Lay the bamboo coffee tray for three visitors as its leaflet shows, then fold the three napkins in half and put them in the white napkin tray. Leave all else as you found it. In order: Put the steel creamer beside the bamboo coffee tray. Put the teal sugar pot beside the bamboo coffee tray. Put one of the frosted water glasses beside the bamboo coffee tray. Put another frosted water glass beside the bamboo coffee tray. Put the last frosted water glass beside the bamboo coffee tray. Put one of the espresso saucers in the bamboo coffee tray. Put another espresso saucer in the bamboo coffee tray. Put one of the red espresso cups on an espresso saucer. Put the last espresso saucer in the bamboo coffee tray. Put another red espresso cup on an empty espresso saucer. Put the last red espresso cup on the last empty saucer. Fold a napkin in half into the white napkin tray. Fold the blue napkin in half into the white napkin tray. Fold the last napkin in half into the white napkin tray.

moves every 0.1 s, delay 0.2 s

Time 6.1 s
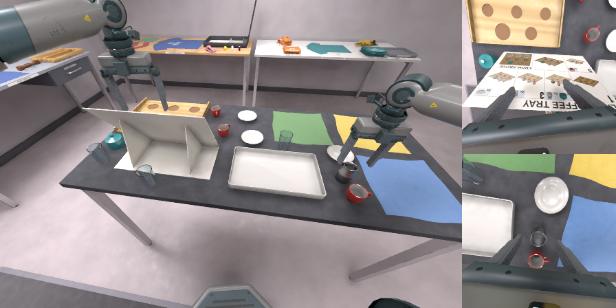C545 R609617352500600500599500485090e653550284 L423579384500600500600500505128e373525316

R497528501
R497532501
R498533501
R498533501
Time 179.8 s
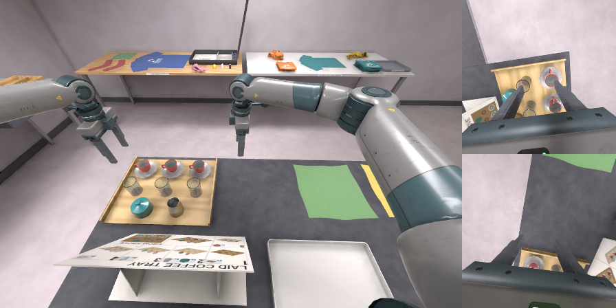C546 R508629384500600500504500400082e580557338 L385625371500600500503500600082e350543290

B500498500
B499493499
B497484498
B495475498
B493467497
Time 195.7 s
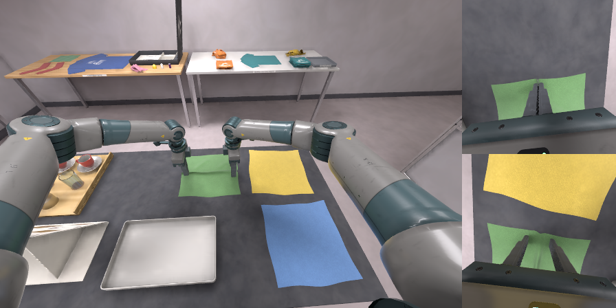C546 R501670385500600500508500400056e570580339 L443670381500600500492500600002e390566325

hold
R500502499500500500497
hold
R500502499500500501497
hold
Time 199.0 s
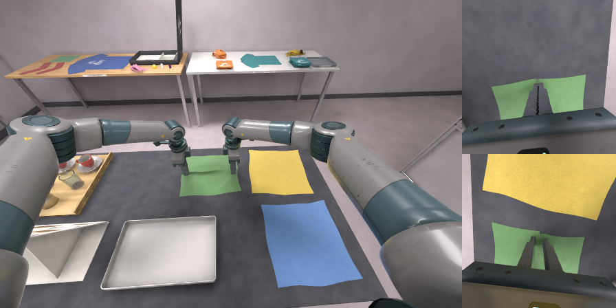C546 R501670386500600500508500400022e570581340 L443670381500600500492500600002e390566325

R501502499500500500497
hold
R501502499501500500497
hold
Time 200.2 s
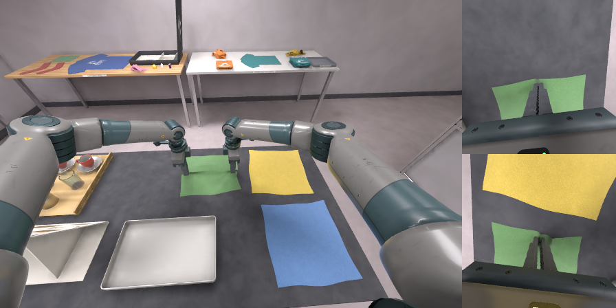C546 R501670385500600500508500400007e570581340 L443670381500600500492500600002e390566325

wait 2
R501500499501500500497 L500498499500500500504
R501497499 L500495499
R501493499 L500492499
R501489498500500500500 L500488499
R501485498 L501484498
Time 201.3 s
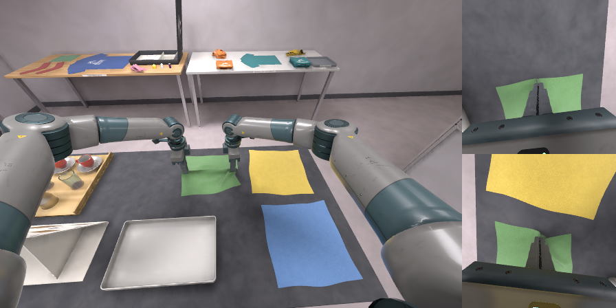C546 R501666385500600500509500400002e571579340 L444666381500600500492500600002e388564324

R501472499 L500472499
R501470498 L500470499
R501469499 L500469499e499482500
R501469499 L500469498
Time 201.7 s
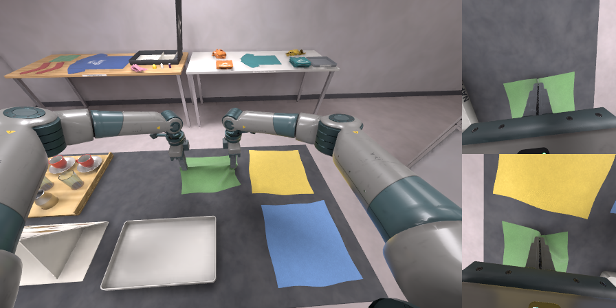C546 R501659385500600500509500400002e573574340 L444659381500600500492500600002e387560324

R501469499 L500469499
R501469499 L500469499
R501470498 L500469499
R501469499 L501469499
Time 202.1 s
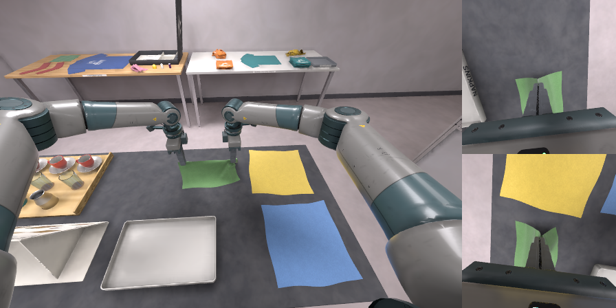C546 R501650385500600500509500400002e574569341 L443649381500600500492500600002e386554323

R501469498 L500469498
R501469499 L501468499
R501469499 L500469499
R501471499 L500470499
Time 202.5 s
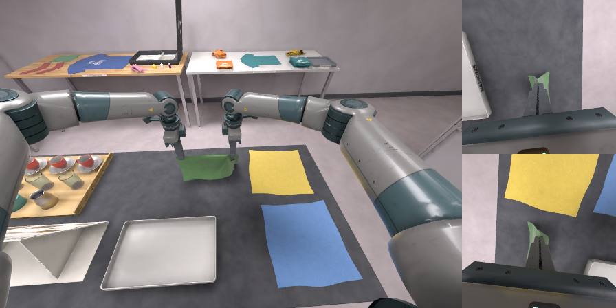C546 R501641385500600500509500400002e575564342 L443640381500600500492500600002e385549323

R501471499 L500472499
R501474498 L500474498
R501476498 L501476499
R501480498 L501480498
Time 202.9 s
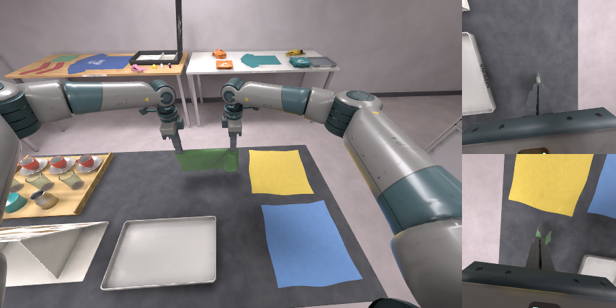C546 R501631385500600500509500400002e575559342 L443631381500600500492500600002e384545322

R501482499 L501482498
R501486499 L500485499
R501488499 L500488499
R501492499 L500492499
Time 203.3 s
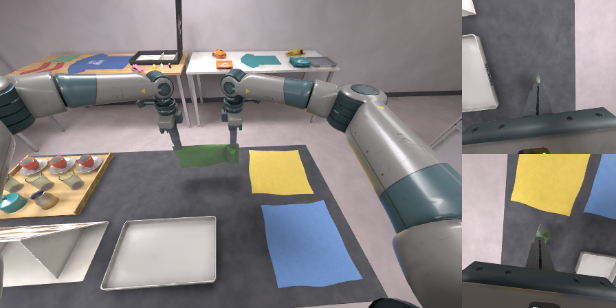C546 R501625385500600500509500400002e576556342 L443625381500600500492500600002e383541321

hold
hold
hold
hold
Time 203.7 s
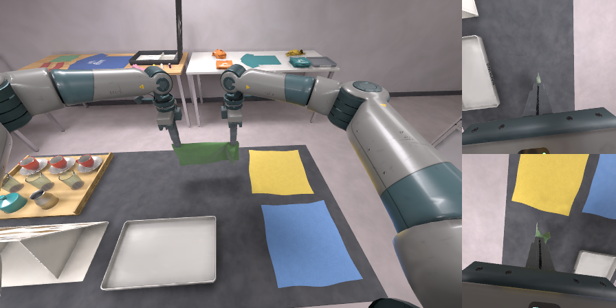C546 R501622385500600500509500400002e576554342 L443622381500600500492500600002e383540321

hold
hold
hold
hold
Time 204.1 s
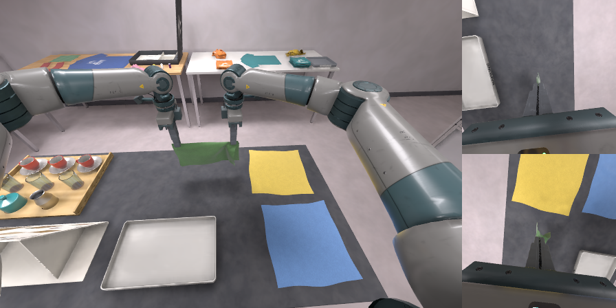C546 R501622385500600500509500400002e575554342 L443622381500600500492500600002e383540321

hold
hold
hold
B495499500
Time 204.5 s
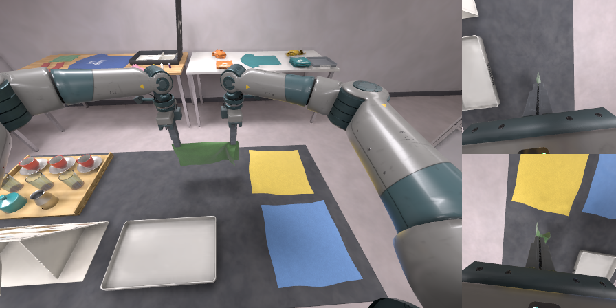C546 R501622385500600500509500400002e575554342 L443622381500600500492500600002e383540321

B484498500
B469496500
B456494500
B446493500
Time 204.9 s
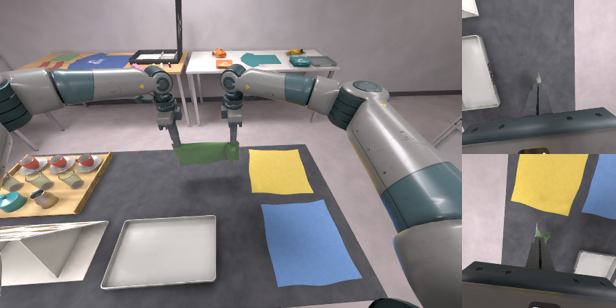C546 R501623384500600500509500400002e576554340 L444622380500600499492501600002e384540319

B439492500
B437491500
B439491501
B446493501
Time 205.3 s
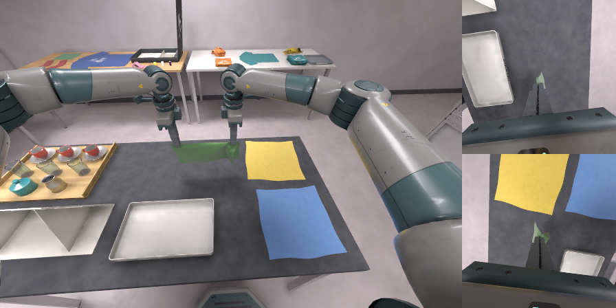C546 R501621384500600500509500400002e576554342 L443621380500600500492500600002e383539321

B455494500
B468496500
B482498500
hold
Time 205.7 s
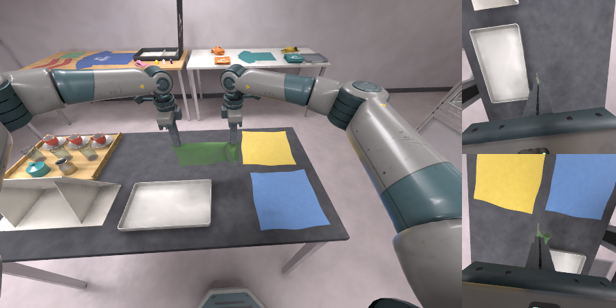C545 R501622386500600500509501400002e575554344 L443621382500600500492500600002e383540323

hold
hold
hold
hold
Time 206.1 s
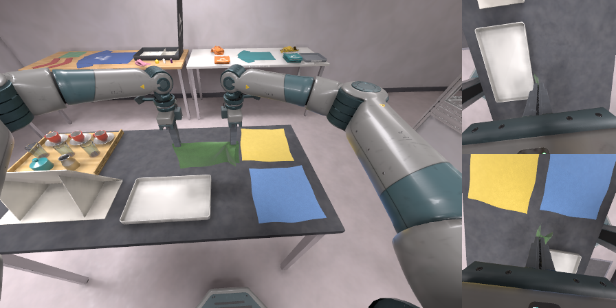C546 R501622386500600500509500400002e575554343 L443622382500600500492500600002e384540322

hold
hold
hold
hold
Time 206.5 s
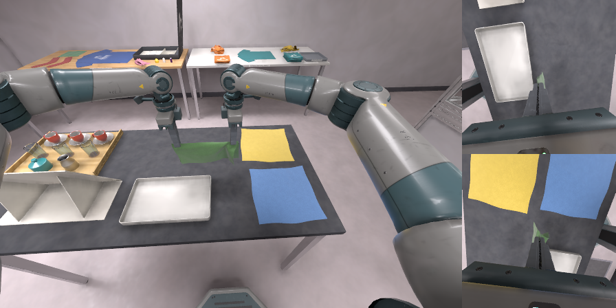C546 R501622385500600500509500400002e576554342 L443621381500600500492500600002e383540321

hold
hold
hold
hold
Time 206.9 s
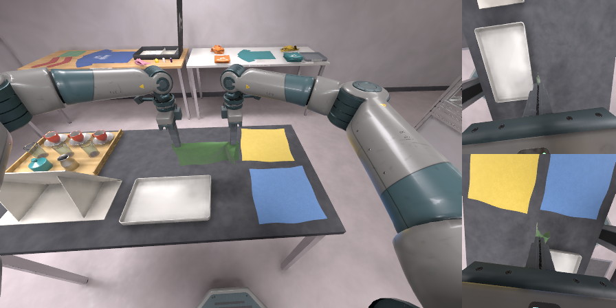C546 R501622385500600500509500400002e575554342 L443622381500600500492500600002e384540321

R498499495 L498499495
R494500491 L494500491
R489500484 L489500485
R486500479 L485500480
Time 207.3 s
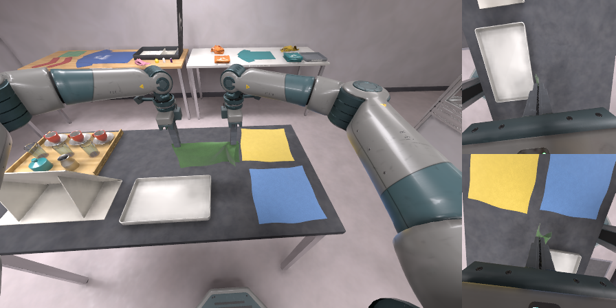C546 R501622385500600500509500400002e575554342 L443622381500600500492500600002e383540321

R482500474 L482500475
R480500471500501500500 L479500471
R477500467 L476500467
R475500464 L474500465500501500500
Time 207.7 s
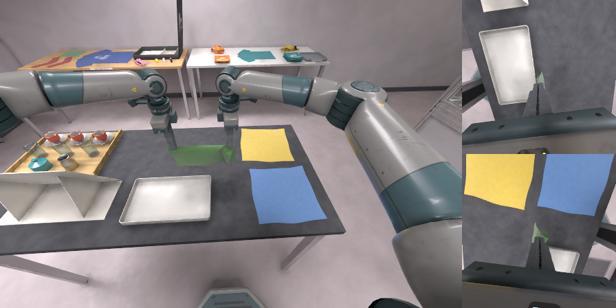C546 R497622380500600500509500400002e574554342 L439622376500600500492500600002e378540317

R473500462 L472501463
R472501461 L472501462
R473501461 L471501461
R473501461500501500500 L472501461e472499470
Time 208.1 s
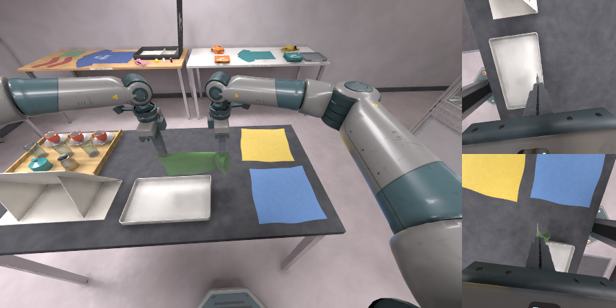C546 R489623370500600501508501400002e571555343 L432622366501600501493499600002e368540310

R473500461 L472501461e473500469
R473500461 L472501461499501501500
R473500461 L472500462
R473501461499501500500 L472501462
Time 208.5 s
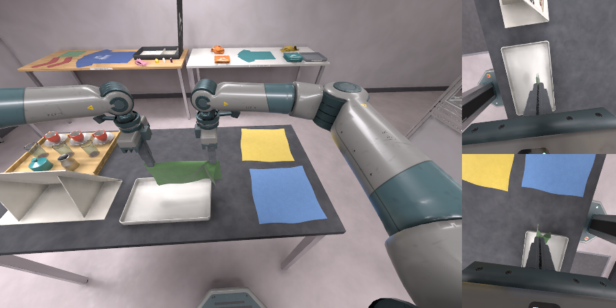C546 R481623358500600501507501400002e565555343 L423623354501600501493499600002e358540300

R473501461 L472501462
R473501461 L472501462
R475503461 L474503462
R478506462 L477505463
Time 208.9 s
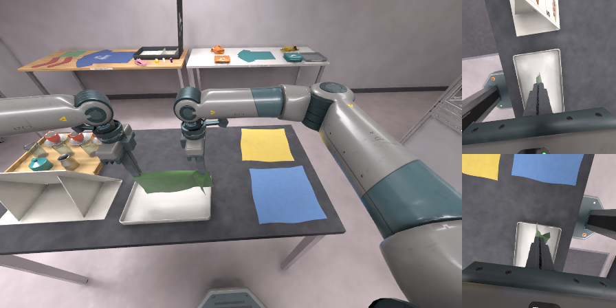C546 R472623346500600500506500400002e557555344 L414624343500600500494500600002e350541288

R484511465 L484510466
R490514469 L490514470
R496516475 L496516475
R500516480 L499516480
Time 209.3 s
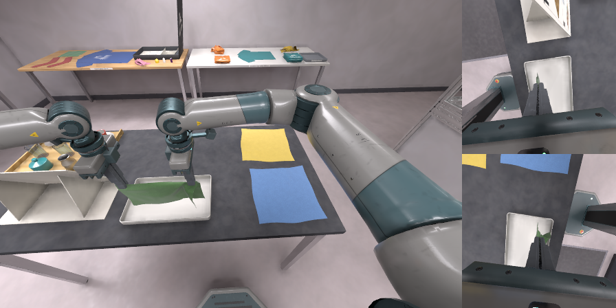C546 R464625335500600500506500400002e549557343 L406625332500600501494499600002e343544277

R501514485 L501514484e497503494
R502511488 L501510488e498503496
R501507492 L501506492e499501498
hold
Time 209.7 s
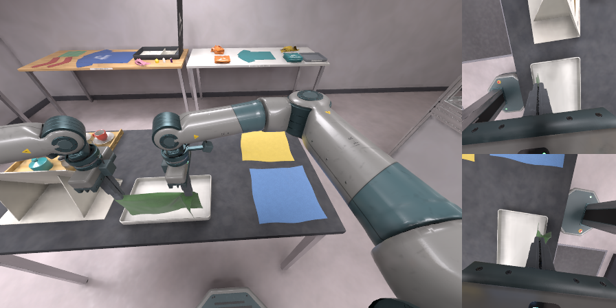C546 R463630328500600500506500400002e547560343 L405631325500600500494500600002e341547272

hold
hold
hold
hold
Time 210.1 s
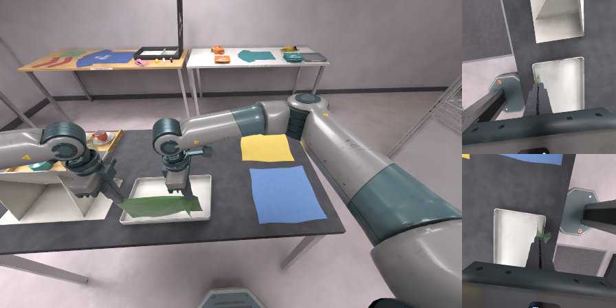C546 R463632327500600500506500400002e546562343 L405632323500600500494500600002e340547271

hold
hold
hold
hold
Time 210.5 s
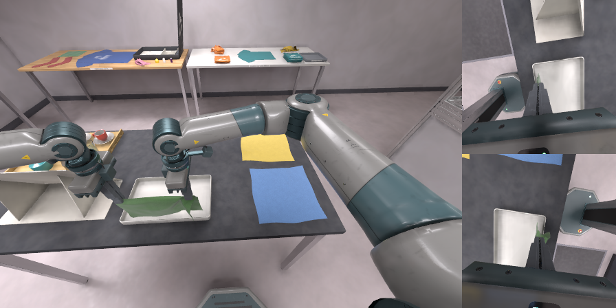C546 R463632327500600500506500400002e546562343 L405632323500600500494500600002e340547271

hold
hold
hold
hold
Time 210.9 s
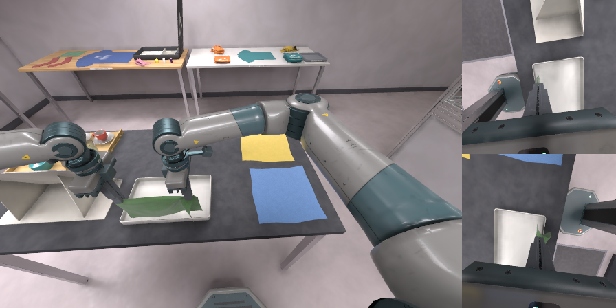C546 R463632327500600500506500400002e546562343 L405632323500600500494500600002e340547271

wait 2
R502502499 L501502499
R502505499 L501505499
R502509499 L501509499
R501511500 L501511501
R501513504 L501513504
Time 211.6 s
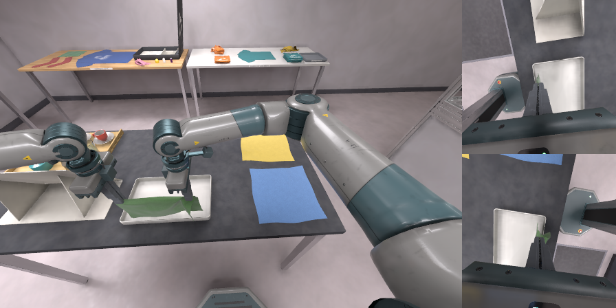C546 R463633327500600500506500400002e546562343 L405633323500600500494500600002e340548271

R501513508499501500500 L500513508499501500500
R501513512 L500513512
R501512515498500500500 L500512515498500500500
R501512516498500500500 L500511516498500500500
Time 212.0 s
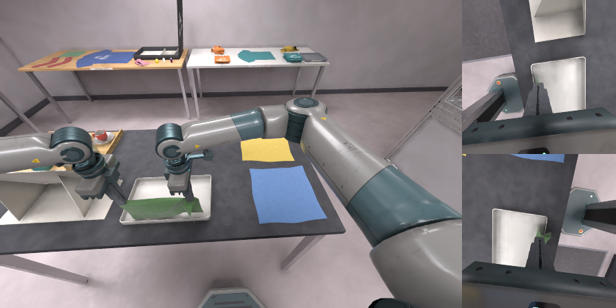C546 R463637328500600499506499400002e546564343 L405638325500600499494501600002e341549273

R500511517498500500500 L500510517498500500500
R500511517498500500500 L500510516498500500500
R500511516498500500500 L500511516498500500500
R501512516497500500500 L500511516497500500500
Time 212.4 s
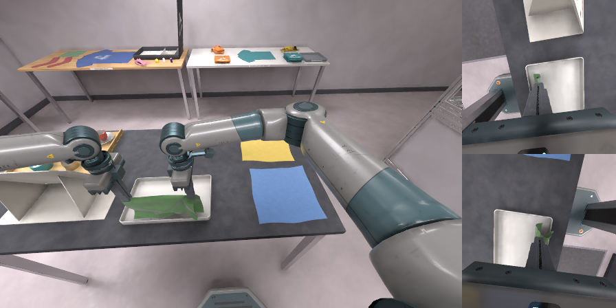C546 R462641333500600497506497400002e547567342 L405641330501600497494503600002e343550277

R501512516497500500500 L500512516497500500500
R501512515497500500500 L500512515497500500500e511503519
R500512515497500500500 L500513515497500500500e511502519
R500513514496500500500 L499512515497500500500
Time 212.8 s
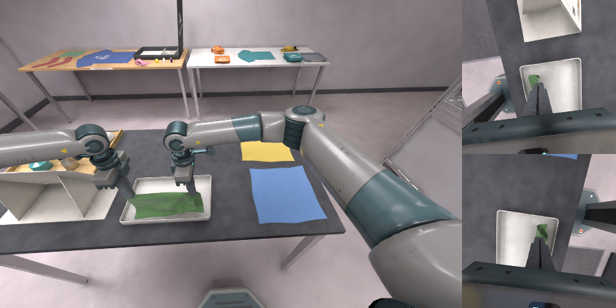C546 R462645339500600493506493400002e547570342 L404645335501600493494507600002e346551283

R500513514496500500500 L499513514496500500500
R500514514496500500500 L500513514496500500500
R500513514496500500500 L500513514496500501500
R500513515496500499500 L500513514496500501500
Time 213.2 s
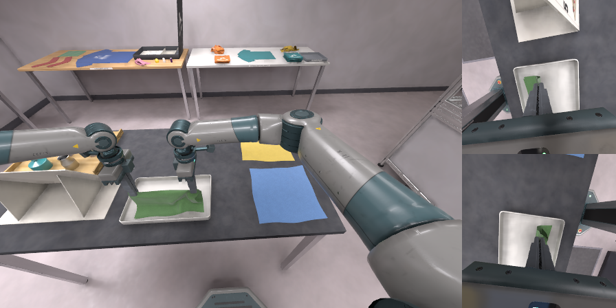C546 R462649343500599489506489401002e546572341 L404649340501599489494511599002e349552288

R500513514496500499500 L500513514496500500500
R501513514497500500500 L500513514496500500500
R501513514497500500500 L500513514496500500500
R501513514497500500500 L500513514496500500500
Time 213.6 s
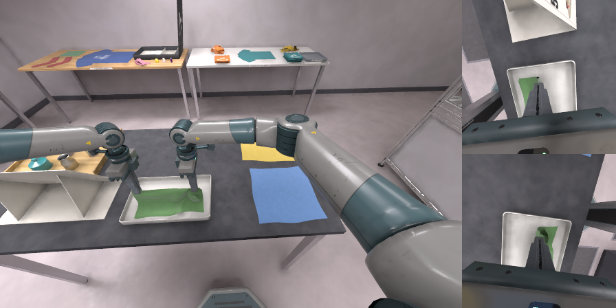C546 R461654348501599484506484401002e544575340 L404654345501599485494515599002e352554294

R501514514496500500500 L500513514497500500500
R500515514 L500514514497500500500
R500515513497500500500 L500514513497500500500
R500514513497500500500 L500514513497500500500
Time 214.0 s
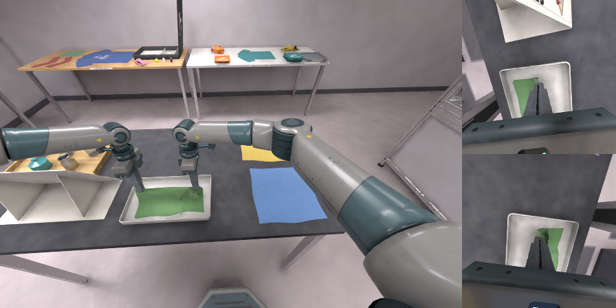C546 R461658353501598480506480402002e541578339 L403658349502598480494520598002e356557299

R501513512497500500500 L500513512497500500500
R501511511497500500500 L500512511
R501510509 L500510509498500500500
R501508507498500499500 L500507507498500501500
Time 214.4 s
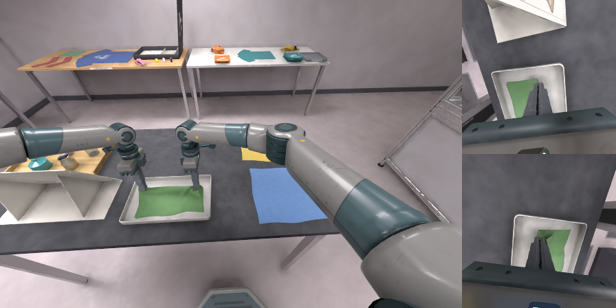C546 R461663357501597477506477403002e537581338 L403663354502597477494524597002e361560303

R501506505 L501506505
L501503503
R502501501500500500500
hold
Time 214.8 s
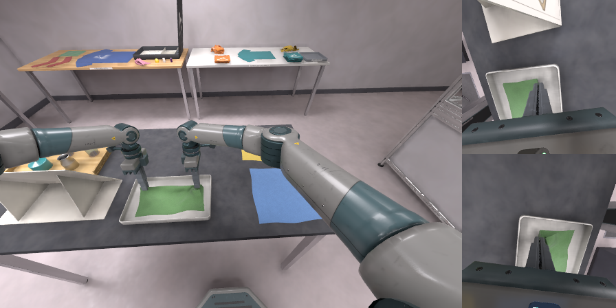C546 R461666360502597474506474403002e534582336 L403666356502597475494526597002e364562306

hold
R501499499500500500524 L501499499500500500524
hold
hold
